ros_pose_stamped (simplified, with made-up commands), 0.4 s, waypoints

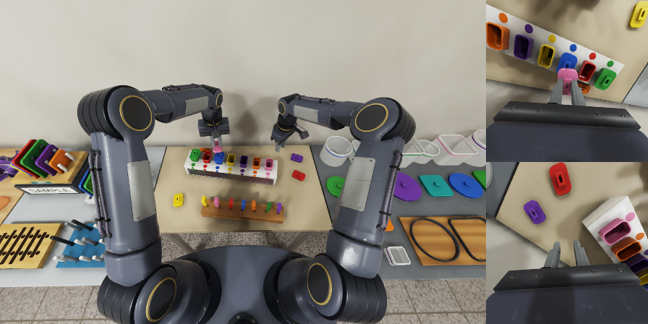R 587 -174 105, -1 0 -100, -70 71 1, 26. L 566 99 156, 0 0 -100, -12 99 0, 15. Base. Camera 47 -2 748, 58 -1 -81, -1 -100 0
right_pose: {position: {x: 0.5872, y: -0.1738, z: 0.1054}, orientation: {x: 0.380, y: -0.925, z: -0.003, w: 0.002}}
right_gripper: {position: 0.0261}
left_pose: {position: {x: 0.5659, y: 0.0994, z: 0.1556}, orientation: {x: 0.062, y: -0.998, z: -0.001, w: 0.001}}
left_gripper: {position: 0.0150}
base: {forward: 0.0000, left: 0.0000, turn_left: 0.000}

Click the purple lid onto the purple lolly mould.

right_pose: {position: {x: 0.6022, y: -0.2688, z: 0.0607}, orientation: {x: 0.539, y: -0.842, z: -0.003, w: 0.000}}
left_pose: {position: {x: 0.5315, y: -0.0256, z: 0.1547}, orientation: {x: -0.018, y: -1.000, z: 0.002, w: 0.001}}
left_gripper: {position: 0.0002}
base: {forward: -0.0001, left: -0.0002, turn_left: 0.000}
